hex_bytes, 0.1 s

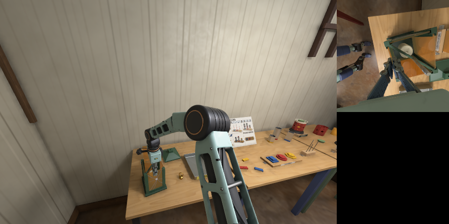R -84 607 506, -1 100 0, -36 0 93, 2. Base. Camera 784, 0 37 93, 100 0 0

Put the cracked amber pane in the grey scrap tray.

8018007DB800800800FFF800800800
